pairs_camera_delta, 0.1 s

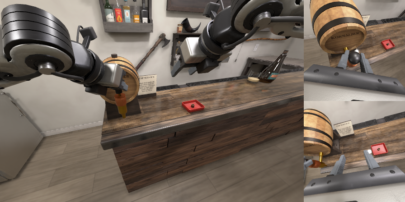R 104 -98 338, -21 20 96, 96 -16 24, 56. L -110 -47 339, 17 14 98, 97 13 -19, 32. Base. Head -17 33. Camera 350, 0 -84 -54

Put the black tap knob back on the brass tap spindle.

R: position x=+0 y=-1 z=+0 | L: position x=+0 y=-3 z=-1 rotation rx=-0.4 ry=+0.0 rz=+0.0 grip=-10
